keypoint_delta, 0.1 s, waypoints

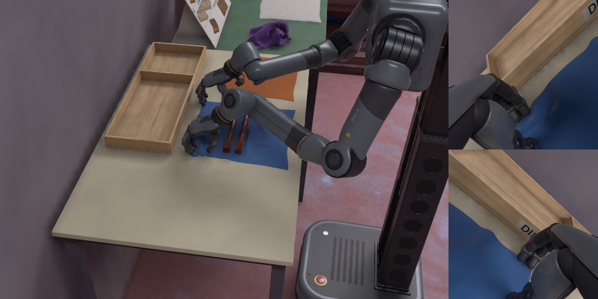R -40 1102 1548, -3 100 6, -98 -4 20, 46, tips 17 15 123, 26 78 125, 6 78 124, -15 78 121. L -70 1102 1310, -5 100 -5, 98 4 -21, 33, tips 16 -22 124, 26 -71 125, 6 -71 124, -15 -72 121. Base. Camera 1120, 0 65 76, 100 0 0

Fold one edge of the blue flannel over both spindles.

R500504500504501499496501501t500501500i500500500m500500500r500500500 L501506500494499501503499499t500500499i500500500m500500500r500500500
